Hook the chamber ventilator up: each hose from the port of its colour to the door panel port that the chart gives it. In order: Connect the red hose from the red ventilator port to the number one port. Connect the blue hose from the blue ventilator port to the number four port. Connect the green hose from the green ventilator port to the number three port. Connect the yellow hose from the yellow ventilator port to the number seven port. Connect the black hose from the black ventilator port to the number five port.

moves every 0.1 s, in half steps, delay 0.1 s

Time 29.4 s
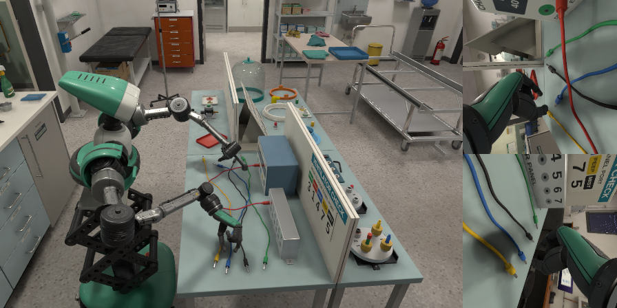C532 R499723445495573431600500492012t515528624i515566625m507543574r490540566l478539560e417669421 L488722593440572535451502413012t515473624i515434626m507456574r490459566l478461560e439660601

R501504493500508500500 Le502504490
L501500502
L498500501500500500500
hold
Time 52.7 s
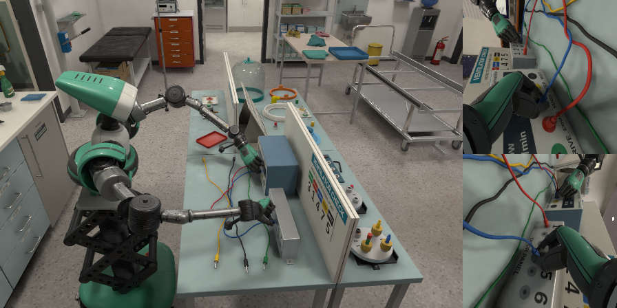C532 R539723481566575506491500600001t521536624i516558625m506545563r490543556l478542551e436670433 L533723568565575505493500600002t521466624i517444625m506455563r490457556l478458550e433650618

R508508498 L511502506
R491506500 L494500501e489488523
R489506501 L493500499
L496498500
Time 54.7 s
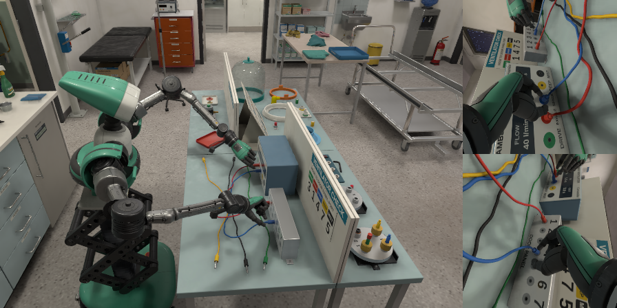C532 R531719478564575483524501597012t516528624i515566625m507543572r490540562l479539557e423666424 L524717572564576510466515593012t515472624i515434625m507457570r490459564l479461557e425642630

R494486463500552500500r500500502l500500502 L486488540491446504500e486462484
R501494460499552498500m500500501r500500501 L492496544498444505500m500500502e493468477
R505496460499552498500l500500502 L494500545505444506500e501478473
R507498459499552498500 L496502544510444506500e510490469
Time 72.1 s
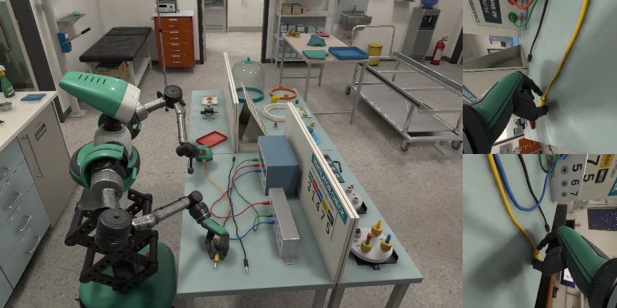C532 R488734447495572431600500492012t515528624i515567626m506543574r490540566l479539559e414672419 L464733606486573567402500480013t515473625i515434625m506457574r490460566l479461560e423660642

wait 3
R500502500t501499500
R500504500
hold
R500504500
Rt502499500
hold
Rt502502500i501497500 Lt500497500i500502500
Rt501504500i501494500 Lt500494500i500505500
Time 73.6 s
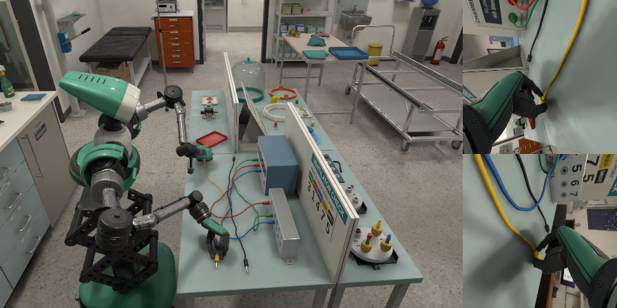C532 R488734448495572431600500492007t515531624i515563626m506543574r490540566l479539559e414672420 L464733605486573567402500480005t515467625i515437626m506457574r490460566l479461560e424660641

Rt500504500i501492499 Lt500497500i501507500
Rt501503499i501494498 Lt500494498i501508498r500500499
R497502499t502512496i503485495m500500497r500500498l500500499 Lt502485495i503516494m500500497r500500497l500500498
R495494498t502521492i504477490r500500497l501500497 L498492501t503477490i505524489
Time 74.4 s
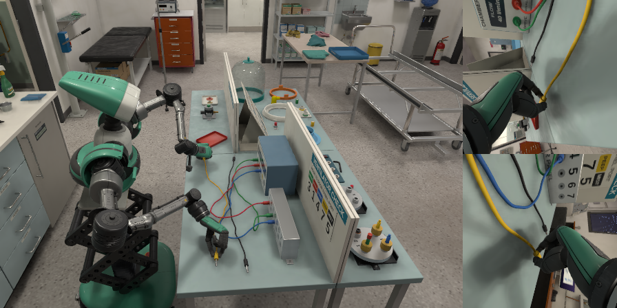C532 R487731448498572431600501498002t514534624i516558626m506544570r490540563l479539556e411672418 L464729605490573568401500485001t515465624i516441626m506456570r490460562l479461556e422657642

R498446501503452501500t503511497i502487496m500500497r500500497l500500498 L515428466498548501500t501490497m500500497r500500497l500500498
R513442500500446500500m500500497r500500497l500500498 L534436451498552501500m500500497l500500498
R529450502500446500500t503514495i503484494m500500497l500501498 L553460440498552501500t502488497i502512496m500500497r500499497l500500498e492474497
R544466504501446502500t502517494i503483493m500500497r500501497l500501498 L566482434498554501500t502485495i502514495m500500497l500499498e503482488
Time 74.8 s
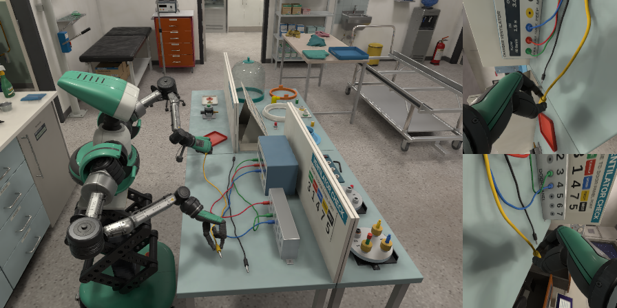C532 R489720448522573435595501533003t515533624i516558626m506544567r491540559l479539554e394677415 L469716597513573567402499519002t515465624i516441625m506456567r491460559l479460553e416650646

R555480503503444501500t502520493i503480492m500500497 L572494433498554501500t502482494i502517494m500500497
R559492503502444499500t502522492i503479491m500501498l500501499 L573500435498554501500t503480493i503519493r499499499l500499499
R559496503502444499500t503524490i504477489m500501498r499501499l500501499 L572502437497554499500t503478492i504521492m500499498r499499499l500499499
R560498505501444502500t503524491i504476489 L572502437497554499500t503476490i504523490
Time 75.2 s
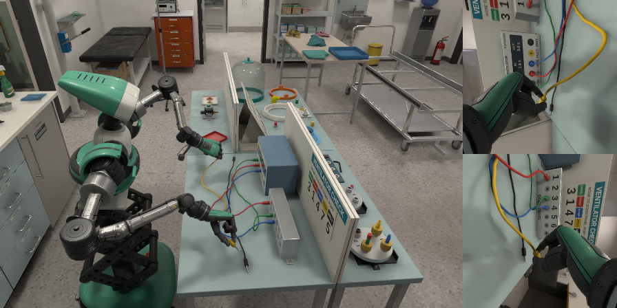C532 R500716449542573447578501563002t516534624i516558626m506544564r491541557l479540552e390678415 L483714584533573560414498550001t515465624i516441625m506456564r490459557l479459552e418648643

R562500504501444502500t503523491r499501499l500501499 L572502437497554499500r500499499l500499499
R563504503503444501500r500502499e524488500 L574502436496554502500t504477490i501524489r500499499e517504481
R563506501502446499500e558490506 L574504436496554502500t507479491i499524489e520500473
R561508502502446499500 L575506438498554501500e526498466
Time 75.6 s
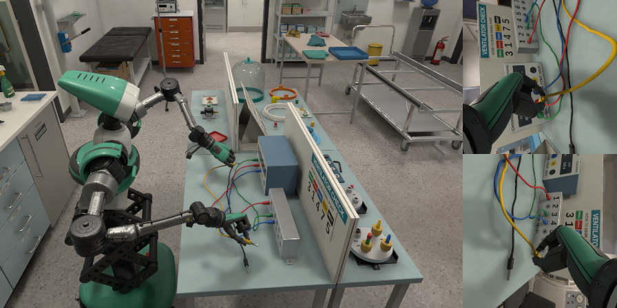C532 R515716451560574470544501590002t515534624i516558626m506545563r490542556l478542551e397675415 L501714569554574540443498582000t511462623i520441626m506455563r490458556l478458551e421650640

R557518504503446501500 L573514444498554501500t510479491r500499500e529498458
R546514503502454499500 L560518458496544500500t510477491i504523490e524492458
R529520502502462499500 L544524475496534500500e521492459
R519520502502468499500t503517494i503483493 L533524486498530501500e516492464
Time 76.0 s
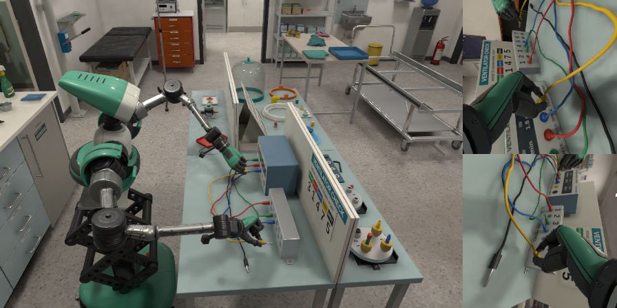C532 R526720452566575492511501599002t515534624i516558626m506545563r490543556l478542551e411671419 L515718557564575518474499596001t517464624i516441625m506455563r490457556l478458551e427648632

R513518500501474497500t503510497i502489496 L529522491499524498500t501477490e517514479
R512510501499480498500 L522518496499520498500e512536501
R507510501500486500500 L511518499498514501500t499480492i504521492e509540509
Rt501511497i501488496 Lt499485495i503516494
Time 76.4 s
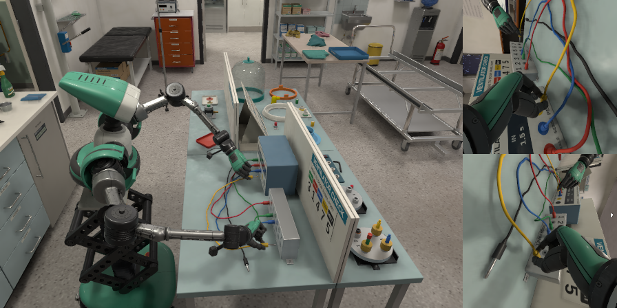C532 R529724452567574504493500600003t517534624i517558626m506545563r490543556l478542551e419670422 L520722555566575507490499599001t519464624i516441625m506455563r490457556l478458551e430651627

Lt498491497i501511496
hold
Lt500490497
hold
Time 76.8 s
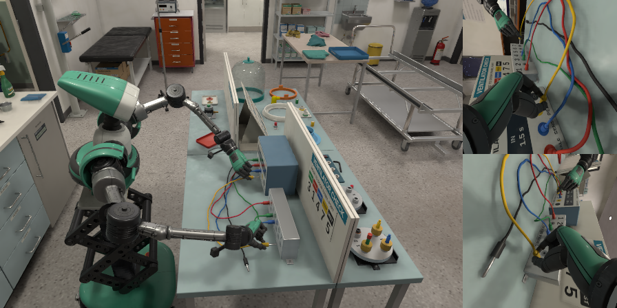C532 R529724452567574506492500600003t517533624i516558626m506545563r490543556l478542551e421669423 L520722555566575506491500600002t517465624i516440626m506455563r490457556l478458551e430653628

hold
hold
hold
Rt499511496
R502500499 L503498501500502500500
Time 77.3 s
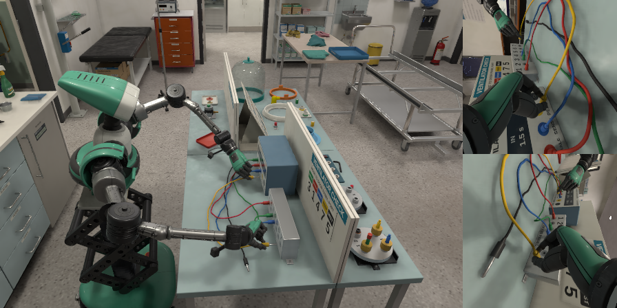C532 R529724453567574506492500600003t517533624i516558626m506545563r490543556l478542551e421669423 L520722555566575506491500600002t517465624i516441625m506455563r490457556l478458551e430653628

R508498498500498500500 L510496502501508497500
R515498499500496500500 L514498507501512497500
R516498501 L517500508t500488496
R514500502 L516500506t500489497
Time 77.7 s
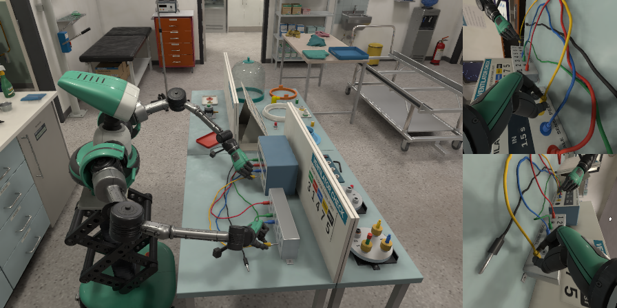C532 R531724452566574507490500600003t516534624i516558626m506545563r490543556l478542551e423669424 L522722556567574502497500600002t517465624i516441625m506455563r490457556l478458551e430659630

R513498500 L512498501
R510498498e511506506 L509498500
Re505508502
R500500500
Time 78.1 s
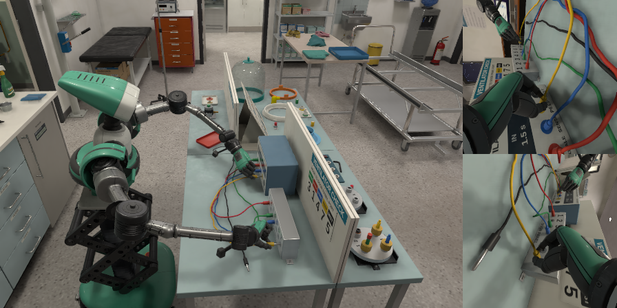C532 R534723453566574507490500600003t516534624i516558626m506545563r490543556l478542551e426669425 L525722556567574502497500600002t516465624i516440625m506455563r490457556l478458551e431662630

hold
hold
hold
R503500501 L503500501
R504500500t500512496i502487495 L505500502t501487496i502512496
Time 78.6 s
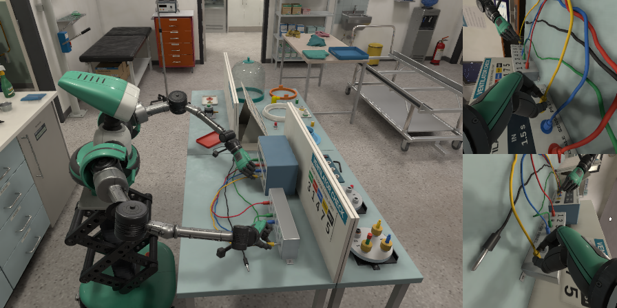C532 R534723453566574507490500600003t516534624i516558626m506545563r490543556l478542551e426669425 L525722556567574502497500600002t516465624i516440625m506455563r490457556l478458551e431663630

R512498501i502486495 L512500501i502513496
R516498501 L516498501
R518500500 L519498502t500487496
R521500501t500515495i503484494 L520500506t499485494i502516494
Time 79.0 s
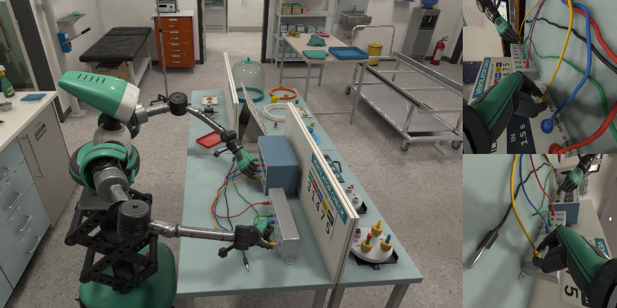C532 R536723453566575507490500600003t516534624i516558626m506545563r490543556l478542551e428669427 L527722556567574502497500600002t517465624i516440626m506455563r490457556l478458551e432665629

Rt500518494i503481493 Lt500482493i503519492
Rt500521493i504478491 Lt501480492i504522491
Rt500523491i504476489 Lt501477491i505524490
Rt500526489i505473487 Lt501475489i504526488
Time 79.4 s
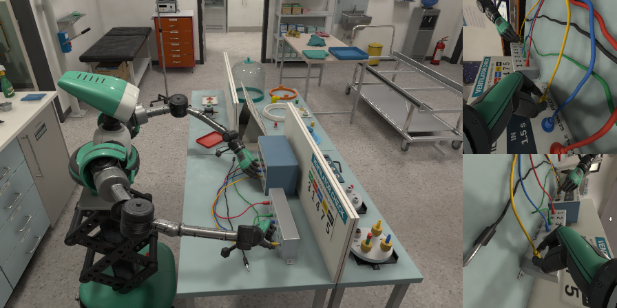C532 R537723453566575507490500600002t517534624i516558626m506545563r490543556l478542551e430670428 L529722556567574502497500600001t517464624i517441626m506455563r490457556l478458551e432666628

Rt500527488i504472486 Lt501474489i503528487
Rt500526489i503472486 Li505527487
R509500500t502533484i506465480 L511500504t503467483i507534482
R516500501t502535482i506464478e512512507 L516500506t503465481i507535480
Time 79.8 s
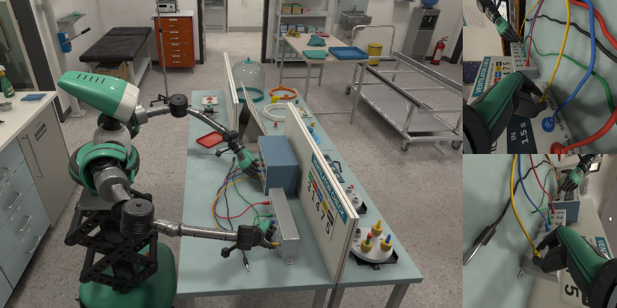C532 R537723453566575507490500600002t516535624i517558626m506545563r490543556l478542551e430670428 L529722556567574502497500600001t516464624i516441625m506455563r490457556l478458551e432666628

R522498501t503535482i507463478 L521500508t503465481i507536479
R526500499 L527502510
R526500499 L527502510499500498500
hold
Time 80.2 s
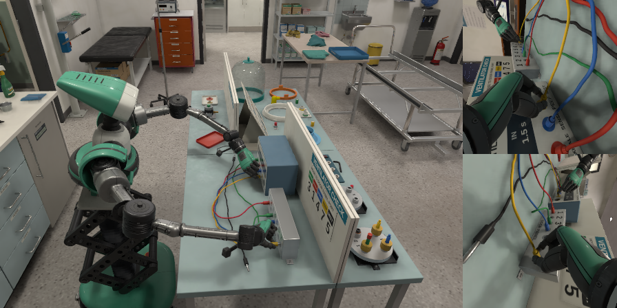C532 R538723453566575507490500599001t518535623i517558626m506545563r490543556l478542551e431671429 L530721557567574502498500600000t518463623i516441625m506455563r490457556l478458551e433668627

L517502508
hold
R510500498 Lt501466482
hold
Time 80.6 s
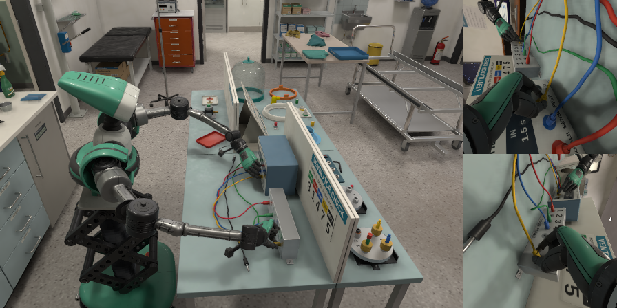C532 R540723453566575507490500599001t517535624i516558626m506545563r490543556l478542551e433671430 L532722557567574501498500600000t517463623i516440625m506455563r490457556l478458551e433669627

hold
R500500500 L502500504
R493500499 L495500503
R491500500 L495500503
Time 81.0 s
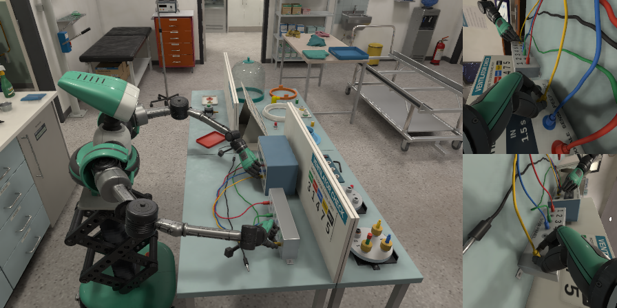C532 R540723453566574507490500599001t517535624i516558626m506545563r490543556l478542551e432671430 L531722557568574501498500600000t516463623i516440625m506455563r490457556l478458551e433669627

Rt504533484i507466481 L495498503
Rt504534483i507465480
Rt505536481i508464478
R496498500t503528488i505471486 Lt502474488i506529486
Rt501510497i502490497 L496498502t501491497i502511497
R497498499t500499500i500501500 Lt500501500i500499500
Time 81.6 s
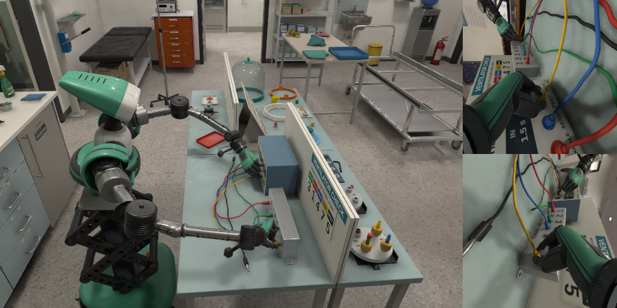C532 R540724453567574507490500600001t516535624i516558626m506545563r490543556l478542551e431671429 L531722557568574501498500600000t515462623i515440626m506455563r490457556l478458551e433668628

Rt500499500 L498498501t500501500i500499500
R496498500t500498500i499501500 L496498502t500502500i500499500
R487496500t500498499i499501499 L489494501t500502500i500499500
R479492499500502500500t500495500i499505499m500500502r500499501l500499501 L480492500500498500500t500507500i500496499m500500502r500501501l500501501e494470510
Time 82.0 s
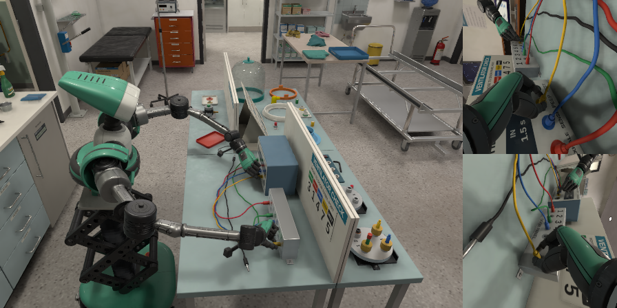C532 R539723453566574507490500600005t516532624i516561626m506545563r490543556l478542551e431671429 L531722557568574501498500600004t515465624i515437626m506455563r490457556l478458551e433668628

R479490499498512501500t500494500i500506499r500499502 L478486504502488499500i500495499r500500503e491440504
R485488501498522501500t500496501i500505500m500499507r500498506l501498505 L477482508502478499500i500497499m500501507r500501504l501502505
R487488500500524500500i500502500m500499504r500499504l501499504 L478480510500476500500t500503501i499500500m500501504r500503504l500501504
R487488500500522500500t499500500m500499508l501499506 L480484514500478500500i500502500m500501507r500502506l501502506
